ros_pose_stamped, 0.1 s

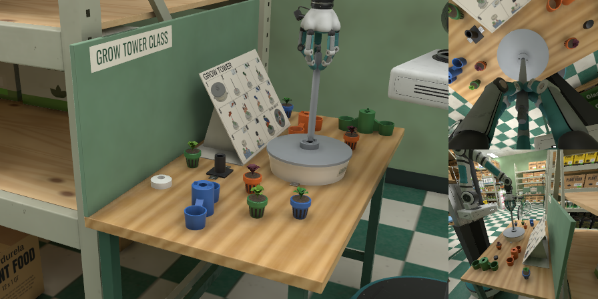R 389 168 321, 0 0 -100, -96 -27 0, 14, tips 0 -14 146, 12 -4 146, 8 12 146, -9 14 147, -15 -6 147. Base. Camera -341 1500 655, 58 -73 -37, -78 -62 2
pose: {position: {x: 0.3886, y: 0.1683, z: 0.3210}, orientation: {x: 0.795, y: -0.606, z: 0.002, w: 0.001}}
gripper: {position: 0.0138}
thumb: {thumb_x: 0.0000, thumb_y: -0.0140, thumb_z: 0.1461}
index: {index_x: 0.0120, index_y: -0.0036, index_z: 0.1462}
middle: {middle_x: 0.0082, middle_y: 0.0116, middle_z: 0.1456}
ring: {ring_x: -0.0088, ring_y: 0.0140, ring_z: 0.1474}
little: {little_x: -0.0154, little_y: -0.0059, little_z: 0.1466}
base: {forward: 0.0000, left: 0.0000, turn_left: 0.000}

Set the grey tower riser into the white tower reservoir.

pose: {position: {x: 0.3884, y: 0.1687, z: 0.3133}, orientation: {x: 0.771, y: -0.637, z: -0.002, w: -0.003}}
gripper: {position: 0.0000}
thumb: {thumb_x: 0.0000, thumb_y: 0.0000, thumb_z: 0.1378}
index: {index_x: -0.0049, index_y: -0.0006, index_z: 0.1353}
middle: {middle_x: -0.0027, middle_y: -0.0032, middle_z: 0.1339}
ring: {ring_x: -0.0008, ring_y: -0.0121, ring_z: 0.1304}
little: {little_x: 0.0028, little_y: 0.0128, little_z: 0.1308}
